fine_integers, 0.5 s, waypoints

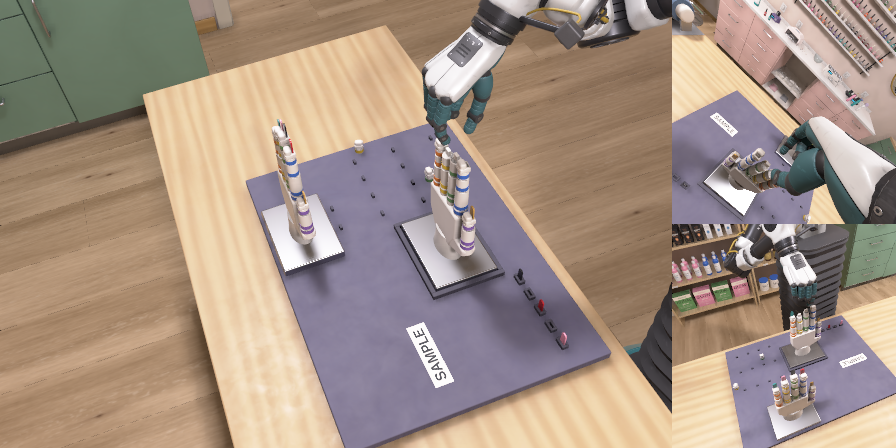R 443 -350 1137, 2 0 -100, 100 0 2, 13, tips 15 27 125, 16 67 125, 6 44 74, -10 41 65, -22 39 60. Base. Camera 885 211 1783, -26 -60 -76, -87 49 -9
44300,-35049,113705,22188,22091,169,1340,1495,2663,12476,1555,6656,12544,623,4350,7402,-1022,4071,6528,-2160,3860,5971,0,0,0

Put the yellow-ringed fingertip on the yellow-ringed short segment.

44360,-34949,114255,21543,22801,6,1371,1509,2638,12477,1541,6690,12544,625,4361,7437,-1024,4080,6634,-2127,3861,5971,-16,13,1
